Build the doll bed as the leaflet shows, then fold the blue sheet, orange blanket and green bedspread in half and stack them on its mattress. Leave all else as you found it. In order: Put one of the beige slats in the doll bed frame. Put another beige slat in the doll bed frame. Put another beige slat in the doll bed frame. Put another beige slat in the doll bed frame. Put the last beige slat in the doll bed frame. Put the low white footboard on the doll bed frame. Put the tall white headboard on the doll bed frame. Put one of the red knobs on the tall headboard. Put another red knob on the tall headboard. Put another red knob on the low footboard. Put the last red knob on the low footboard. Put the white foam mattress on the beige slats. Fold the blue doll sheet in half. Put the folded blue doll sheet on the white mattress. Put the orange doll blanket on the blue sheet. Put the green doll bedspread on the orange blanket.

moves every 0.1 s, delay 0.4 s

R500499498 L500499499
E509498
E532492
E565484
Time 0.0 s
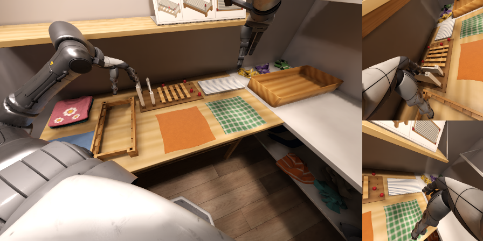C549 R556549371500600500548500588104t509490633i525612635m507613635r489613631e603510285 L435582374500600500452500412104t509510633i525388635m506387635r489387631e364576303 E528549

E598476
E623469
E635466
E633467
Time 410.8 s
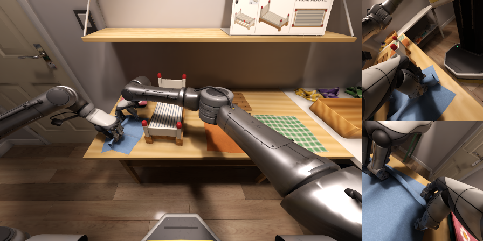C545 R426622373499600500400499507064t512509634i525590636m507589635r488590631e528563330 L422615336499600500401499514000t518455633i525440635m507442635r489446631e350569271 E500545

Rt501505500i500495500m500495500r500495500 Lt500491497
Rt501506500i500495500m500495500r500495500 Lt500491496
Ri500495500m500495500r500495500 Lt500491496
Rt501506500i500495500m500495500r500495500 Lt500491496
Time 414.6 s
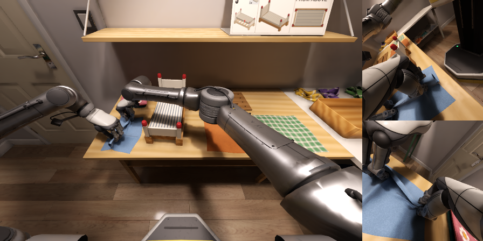C545 R426621373499600500400499507000t516537635i525552635m506551635r489551632e528563330 L422615336499600500401499514000t518455633i525440635m507442635r489446632e350569271 E500545

Rt501512497 Lt500491497
Rt501512496 Lt500490497
Rt501512496 Lt500490497
Rt501512496 Lt500491497
Rt501512497 Lt500491496
Rt501512497 Lt500491496
Rt501512497 Lt500491496
Rt501512497 Lt500491497
Rt501512497 Lt500490497
Rt501512497 Lt500490497
Rt501512497 Lt500491497
Rt501512497 Lt500491496
Rt501512497 Lt500491496
Rt501512497 Lt500491496
Rt501512496 Lt500491497
Rt501512496 Lt500490497
Rt501512496 Lt500490497
Rt501512497 Lt500491497
Rt501512497 Lt500491496
Rt501512497 Lt500491496
Rt501512497 Lt500491496
Rt501512497 Lt500491497
Rt501512497 Lt500490497
Rt501512497 Lt500490497
Rt501512497 Lt500491497
Rt501512497 Lt500491496
Rt501512496 Lt500491496
Rt501512496 Lt500491496
Rt501512496 Lt500491497
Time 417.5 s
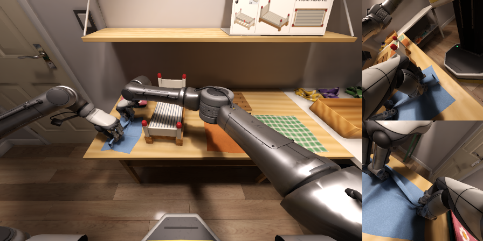C545 R426621373499600500400499507000t516537635i525552635m506551636r489551632e528563330 L422615336499600500401499514000t518455633i525440635m507442635r489446632e350569271 E500545

Rt501512497 Lt500490497
Rt502515496i498492497m500496498 Lt500490497
Rt502517495i498491497m500495498 Lt500491497
R501501499t502518494 Lt500491496
Rt502518494 Lt500491496
R501500498t502518494 Lt500491496
R501498498t502517494 Lt500491497
R501496499t502517494 Lt500490497
R501494499t502517494 Lt500490497
R501492498t502517494 Lt500491497
R501491498t502517495 Lt500491496
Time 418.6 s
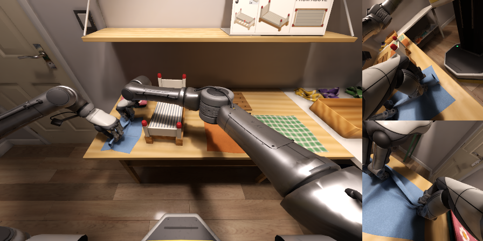C545 R426621373499600500400499507000t516537635i526552635m506552636r489551632e528563330 L422615336500600500401500514000t518455633i525440635m507442635r489446632e350569271 E500545

R501490499t502517495 Lt500491496
R501489499t502517495 Lt500491496
R501489499t502517494 L501498499t500491497
R501491499t502517494 L501496499t500490497
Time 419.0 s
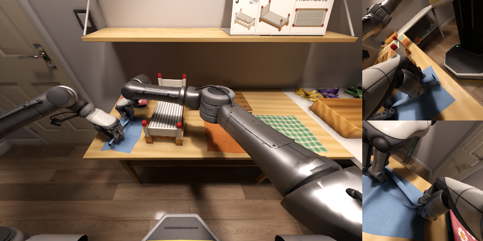C545 R426619373498600500400498507000t516537635i526552635m506551636r489551632e529562330 L422615336499600500401500514000t518454633i525440635m507442635r489446632e350569271 E500545

R501491499501500500500t502517494 L501492500500499500500t500490497
R501489499t502517495 L501489500500498500500t500491497
R500486499501500500500t502517495 L502487499500498500500t500491496
R500485500502499499500t502517495 L502485499500498500500t500491496
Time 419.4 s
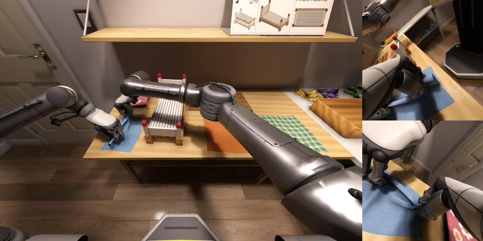C545 R426615373498600500400498507000t516537635i526552635m506552636r489551632e529560330 L422615336499600500401500514000t518454633i525440635m507442635r489446632e350568271 E500545

R500485500502499499500t502517494 L501484500500497500500t500491496
R499484499t502517494 L501485500500497500500t500491497
R500484499502499500500t502517494 L502485500500498500500t500490497
R500484499t502517495 L502484500500498500500t500490497
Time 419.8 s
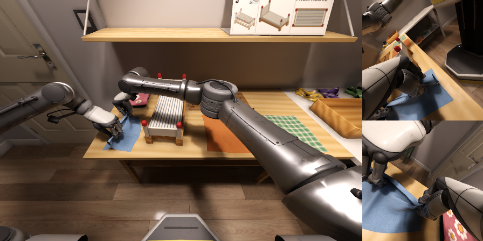C545 R426610373499600501400499507000t516537635i526552635m506552636r489551632e529557330 L422610336500600500401500512000t518454633i525440635m507442635r489446632e350566271 E500545

R500484500502500500500t502517495 L502485500500498500500t500491496
R500485499502500500500t502517495e495489499 L502485499500498500500t500491496e501499503
R500487499t502517494 L502487499500498500500t500491496e499494500
R501490499501499500500t502517494 L501490499500498500500t500491497
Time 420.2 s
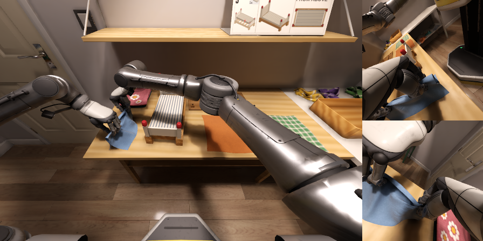C545 R425604373499600504400499505000t516537635i526552635m506552636r489551632e528553331 L423604336500600500400500508000t518454633i525440635m507442635r489446632e350562271 E500545

R501493499t502517494 L501493499t500490497i498508498
Rt502517495 Lt500490497
Rt502517495 Lt500490496
Rt502517495 Lt501490496m499505498r500501500
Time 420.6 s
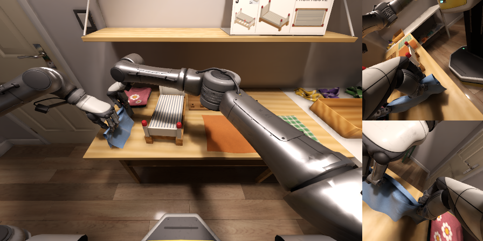C545 R425598374500600506400499505000t516537635i526552635m506552636r489551632e528549331 L423598337500600500400500505000t518454633i525440635m507442635r489446632e349559271 E500545

Rt502517494 L501499499t501490496i499508497
Rt502517494 Lt501489496
Rt502517494 Lt501489496
Rt502517495 Lt501489496
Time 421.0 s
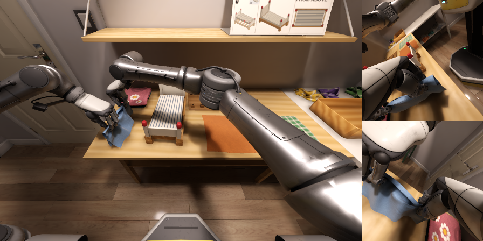C545 R425597374500600506400499504000t516537635i526552635m506552636r489551632e528549330 L423597337500600500400500504000t518455633i525440636m507442635r489446632e349559271 E500545

Rt502517495 Lt501489496
Rt502517495 Lt501489496
Rt502517494 Lt501489496
Rt502517494 Lt501489496
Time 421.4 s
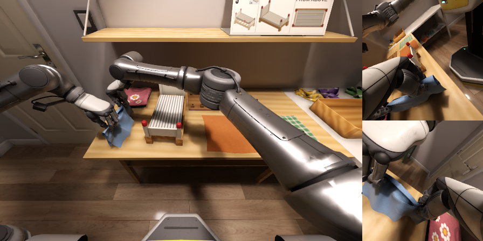C545 R425597374500600506400499504000t516537635i526552635m506552636r489551632e528549330 L423597337500600500400500504000t518455633i525441635m506443635r489446632e349559271 E500545

R502498500t502517494 L501498500t501489496
R503496503501500500500t502517495 L502496503t501489496
R504494506502501500500t502517495 L504494506t501489496
R506491511502501500500t502517495 L505491511501501501500t501489496
R508489515503501500500t502517494 L506488515t501489496
R509487517503501500500t502517494 L507486517501501500500t501489496
R509486518504501499500t502517494 L507485518501501500500t501489496
R509487518504502499500t502517495 L507485517501501500500t501489496
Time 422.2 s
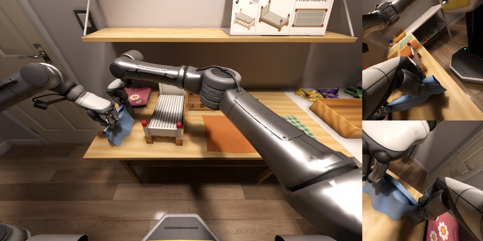C545 R426596377500600508400500505000t516537635i526552635m506552636r489551632e528548331 L424596339500600500400500504000t518455633i525441635m506443635r489446632e351560275 E500545

R510487517504502500500t502517495 L508485517501501500500t501489496
R512488516504501500500t502517495 L510487516501501500500t501489496
R514490515504501500500t502517494 L513489514501501500500t501489496
R518494512503501500500t502517494 L516491512501501500500t501489496
